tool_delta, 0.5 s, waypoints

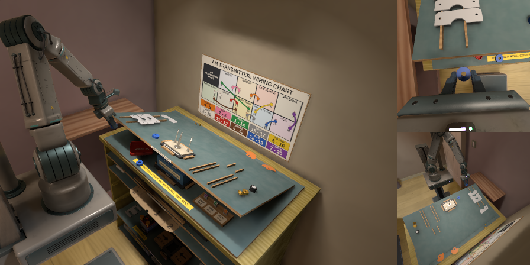R -369 700 1076, 22 95 23, 70 1 -71, 32. Base. Camera 1700, 4 56 83, 100 -7 0

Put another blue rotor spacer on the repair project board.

R480501625500495500497 B500500500
